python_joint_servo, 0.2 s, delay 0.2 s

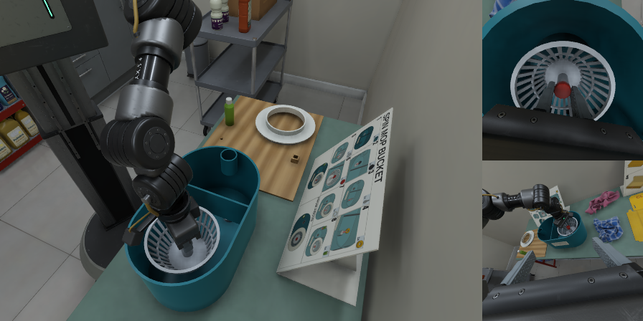R joints 73 65 -43 144 -62 0 -44, 442 -199 460, 47 69 -55, 66 -69 -30, 110. L joints 90 -3 -128 54 -58 21 -120, 627 88 139, 0 0 -100, -100 5 0, 31. Torso joints 916. Base. Camera 931 16 705, -54 41 -74, 60 80 0
right.servo_j([1.282, 1.139, -0.742, 2.509, -1.088, 0.002, -0.761])
right.gripper.move(0.110)
left.servo_j([1.575, -0.051, -2.232, 0.945, -1.013, 0.370, -2.087])
left.gripper.move(0.031)
torso.move(0.916)
base.move(0.000, 0.000, 0.000)

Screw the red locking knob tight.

right.servo_j([1.278, 1.140, -0.743, 2.508, -1.086, -0.001, -0.765])
left.servo_j([1.627, -0.088, -2.405, 0.990, -0.855, 0.474, -2.712])
left.gripper.move(0.042)
